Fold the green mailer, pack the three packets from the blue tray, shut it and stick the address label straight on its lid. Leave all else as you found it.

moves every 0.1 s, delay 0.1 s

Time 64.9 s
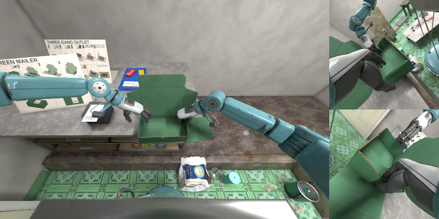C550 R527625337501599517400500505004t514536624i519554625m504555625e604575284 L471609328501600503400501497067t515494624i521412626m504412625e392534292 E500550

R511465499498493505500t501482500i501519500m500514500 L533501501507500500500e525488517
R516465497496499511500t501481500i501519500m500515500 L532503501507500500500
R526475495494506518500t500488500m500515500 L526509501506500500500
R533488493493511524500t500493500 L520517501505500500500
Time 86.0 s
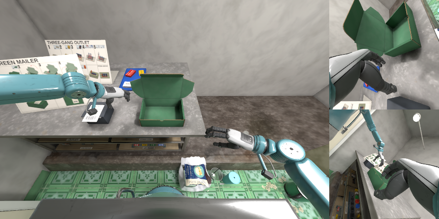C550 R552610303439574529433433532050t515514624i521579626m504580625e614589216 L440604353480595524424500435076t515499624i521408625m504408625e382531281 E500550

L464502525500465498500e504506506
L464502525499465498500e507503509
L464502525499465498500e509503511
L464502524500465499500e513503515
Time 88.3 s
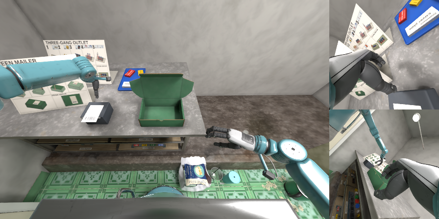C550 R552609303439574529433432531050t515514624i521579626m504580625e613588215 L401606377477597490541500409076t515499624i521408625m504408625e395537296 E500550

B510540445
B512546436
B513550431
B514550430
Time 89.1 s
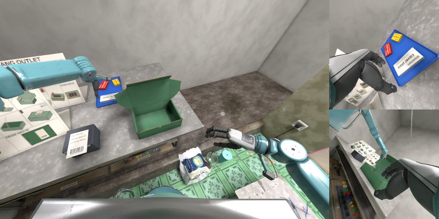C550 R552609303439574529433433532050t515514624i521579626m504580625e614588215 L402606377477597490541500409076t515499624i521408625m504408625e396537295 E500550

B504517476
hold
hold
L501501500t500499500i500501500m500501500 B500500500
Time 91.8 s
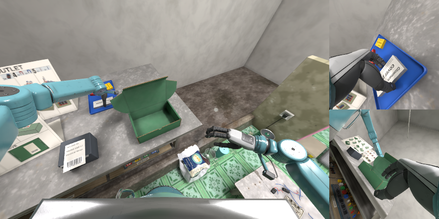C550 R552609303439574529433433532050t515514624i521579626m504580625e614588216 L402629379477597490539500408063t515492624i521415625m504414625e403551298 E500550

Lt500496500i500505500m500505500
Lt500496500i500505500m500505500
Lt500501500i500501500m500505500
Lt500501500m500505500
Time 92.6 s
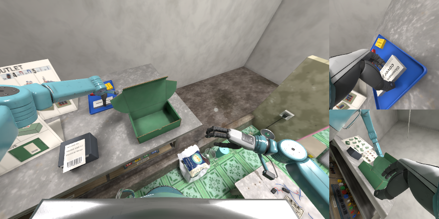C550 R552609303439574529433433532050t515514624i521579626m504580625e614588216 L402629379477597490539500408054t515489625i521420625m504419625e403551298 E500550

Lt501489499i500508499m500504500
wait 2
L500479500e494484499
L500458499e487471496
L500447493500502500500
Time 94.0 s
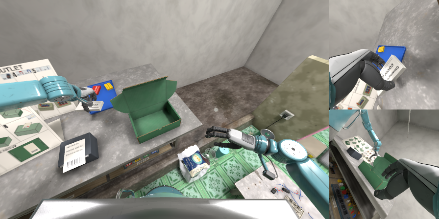C551 R552609303439574529433432532050t515514624i521579626m504580625e614588215 L405605346475597501497500400053t515488624i521420625m504420625e373535267 E500550

L507501434499524500500
L513501438499526500500
L521501446499529500500
L537502467499530499500
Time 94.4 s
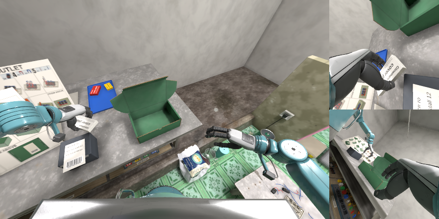C550 R552609303439574529433433531050t515514624i521579626m504580625e614588216 L409605320477597510462500407053t515488624i521420625m504420625e366540239 E500550

L551502491499530499500
L559502509499528500500
L560501517499525500500e509490567
L560500520500522500500
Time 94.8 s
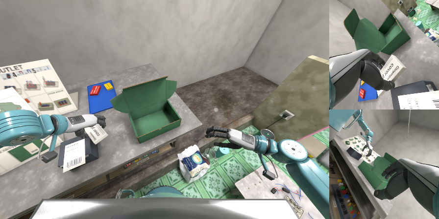C551 R552609303439574529433433532050t515514624i521579626m504580625e614588215 L428606313483597518427500431053t515488624i521420625m504420625e366539243 E500550

L558500522500519499500
L557501523500513499500
L555501525500508499500
L553501525
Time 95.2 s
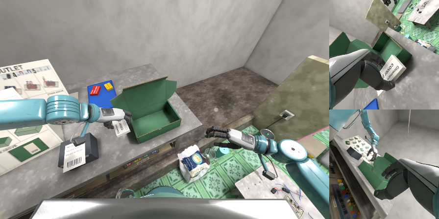C551 R552609303439574529433433532050t515514624i521579626m504580625e614588216 L453606322488597521411499454053t515488624i521420625m504420625e376536272 E500550

L553501526501501500500e542502548
L553501527e547502544
L552501527e548502538
L551503526e548505532
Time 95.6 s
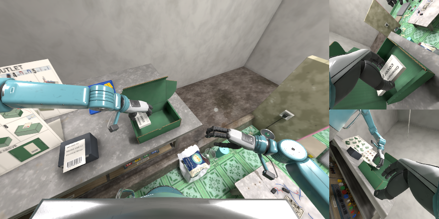C551 R552609303439574529433433532050t515514624i521579626m504580625e614588216 L476607333489597522410499456053t515488624i521420625m504420625e394536293 E500550

L547507525e547508526
L533520517
L516533509
L504540503
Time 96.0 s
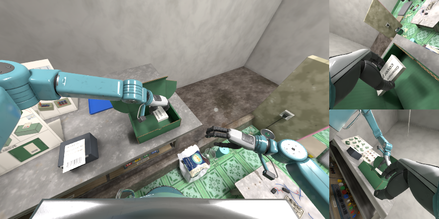C551 R552609303439574529433433532050t515514624i521579626m504580625e614588215 L495611343489597522410499456053t515488624i521420625m504420625e412540304 E500550

L500538501
L499531500
L499523500
L499512500
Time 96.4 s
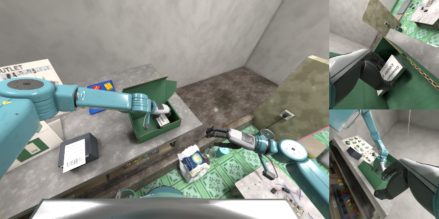C551 R552609303439574529433433532050t515514624i521579626m504580625e614588215 L496625344489597522410500456053t515488624i521420625m504420625e416551304 E500550

L500504500
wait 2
Lt500495500i499504500m500502500
L500499500t500499500i500499500m500500501
Lt500501500m500499500
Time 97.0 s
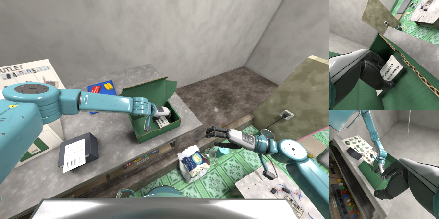C550 R552609303439574529433433532050t515514624i521579626m504580625e614588216 L496629344489597522410500456053t515488624i521420625m504420625e416553304 E500550

L500499500t500501500i500498500m500498500
L500498500t500502500i500498500m500498499
L500495500t500503500i500497500m500497500e500493501
L500481500t500504500i500497500m500496500e498484502
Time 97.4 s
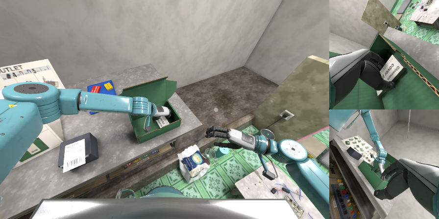C550 R552609303439574529433433532050t515514624i521579626m504580625e614588216 L496629344489597522410500456057t515490625i521418625m504418626e416553304 E500550

L500465500t500502500i500497500e494475502
L497455499e491469501
L492454495
L475466487
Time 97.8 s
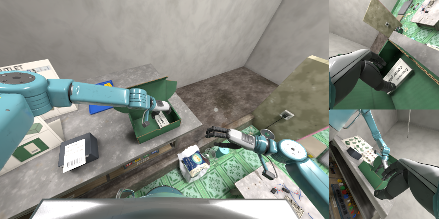C550 R552609303439574529433433532050t515514624i521579626m504580625e614588216 L496616344489597523410500456064t515493625i521414625m504414625e414544304 E500550

L459480478
L448491473
L446496471
L446498471e452494458
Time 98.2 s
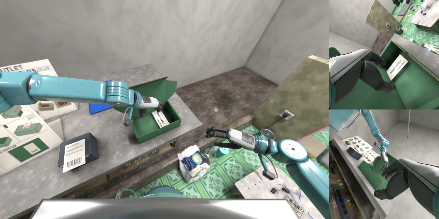C550 R552609303439574529433433531050t515514624i521579626m504580625e614588216 L481606336489597523410500456064t515493625i521414625m504414625e398537296 E500550

L445499471499499500500e455494452
L444500473499494499500e457498445
L443501475499487499500
L442502479499479498500
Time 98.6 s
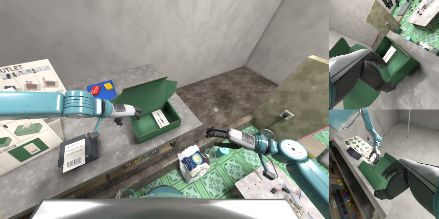C551 R552609303439574529433433532050t515514624i521579626m504580625e614588215 L458605324489597522412501453064t515493625i521414625m504414625e378535276 E500550

L442503484499473497500
L443503491500469496500
L447503500500468496500
L453503515499468496500
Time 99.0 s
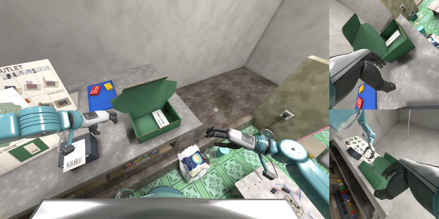C550 R552609303439574529433433531050t515514624i521579626m504580625e614588216 L433606317487598517434505425064t515493625i521414625m504414625e367539250 E500550

L459502530500467496500
L466502543500467497500
L471502552500468497500e508496540
L474502557500469496500e513495547
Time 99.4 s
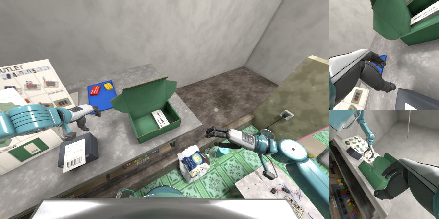C550 R552609303439574529433433532050t515514624i521579626m504580625e614588216 L415607327486599510477507403064t515493625i521414625m504414625e367539249 E500550

L474501558500468496500e517497548
L474502557501468497500e521499548
L476505554501470497500e524501546
L483519540501479498500e522507537
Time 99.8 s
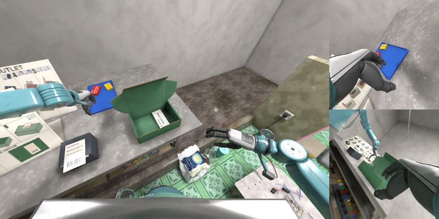C550 R552609303439574529433433532050t515514624i521579626m504580625e614588216 L404608351489599504523506403064t515493625i521414625m504414625e374538268 E500550

L491531523500488499500
L497525510500495500500
hold
hold
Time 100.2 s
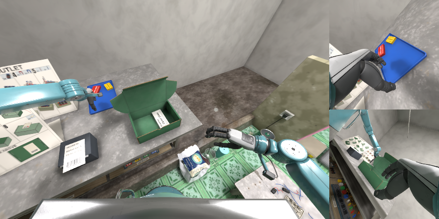C551 R552609303439574529433433532050t515514624i521579626m504580625e614588215 L399617362491600502544505410064t515493625i521414625m504414625e381542279 E500550

hold
hold
hold
L500509495t500495500i500505500m500505500
L499518490
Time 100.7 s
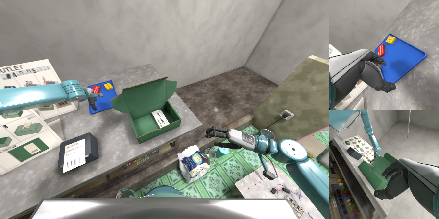C551 R552609303439574529433433532050t515514624i521579626m504580625e614588216 L399617362491600502544506410064t515493625i521414625m504414625e381542280 E500550

L499522490i500505500m500505500
L500519494t500496500i500505500m500505500
L500518497t500496500i500505500m500505500
L500516499t500496500i500505500m500505500
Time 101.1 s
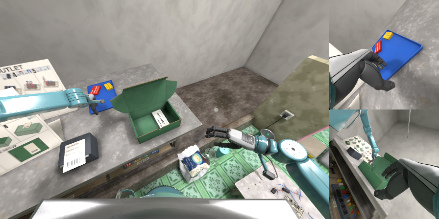C550 R552609303439574529433433532050t515514624i521579626m504580625e614588216 L399625359491600502544506410053t515488625i521420625m504420626e381545279 E500550

L500510500t500496500i500505500m500506500
Lt500496500i500505500m500505500
Lt500496500i500505500m500506500
Lt500496500i500505500m500506500
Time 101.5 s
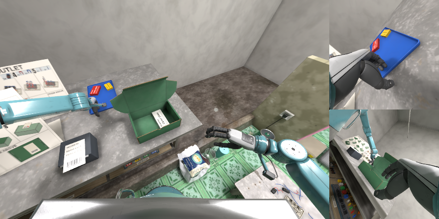C551 R552609303439574529433433532050t515514624i521579626m504580625e614588216 L399629358491600502544506410042t515484625i521426625m504426626e381547280 E500550

Lt500495500i500505500m500506500
Lt500495500i500505500m500506500
Lt500495500i500505500m500506500
Lt500495500i500505500m500506500
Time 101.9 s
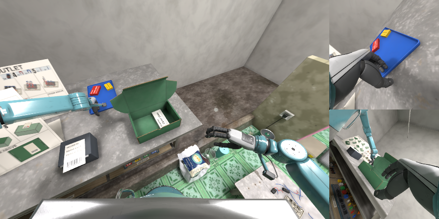C550 R552609303439574529433433532050t515514624i521579626m504580625e614588216 L399629358491600502544506410031t516478625i521432625m504433626e381547280 E500550

Lt500495500i500505500m500506500
Lt500495500i500505500m500506500
Lt499494500i500505500m500506500
Lt499494500i500505500m500506500
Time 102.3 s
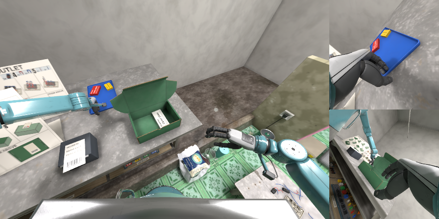C550 R552609303439574529433433532050t515514624i521579626m504580625e614588216 L399629358491600502544506410019t516473625i521438625m504441626e381547280 E500550

Lt500494500i500505500m500501499
Lt500494500i500505500
Lt500494500i500505500
Lt500494500i500506500
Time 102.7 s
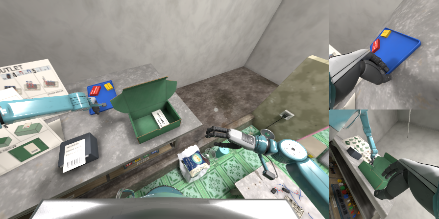C550 R552609303439574529433433532050t515514624i521579626m504580625e614588216 L399629358491600502544506410007t515466625i521444626m504444625e381547280 E500550

Lt500494499i500501499
L500501500t500494499i500500499
L502502497t500494498i499505498m500501500
L505501491t501490496i499510497m500503499
